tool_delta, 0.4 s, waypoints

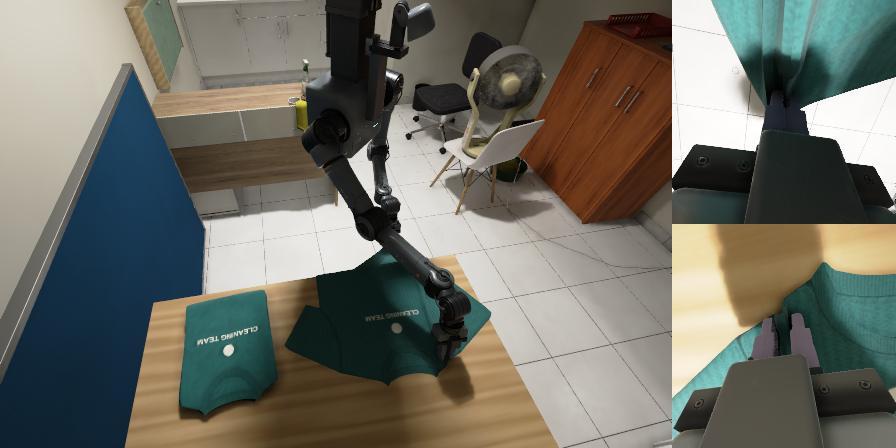R 358 1040 378, 5 95 -31, -99 0 -17, 18. L 254 1188 934, 5 96 -26, -98 0 -20, 5. Base. Camera 1838, 1 75 67, 100 -1 0

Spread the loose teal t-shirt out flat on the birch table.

R499500502500500500497 L499500500500500500497 B500500500
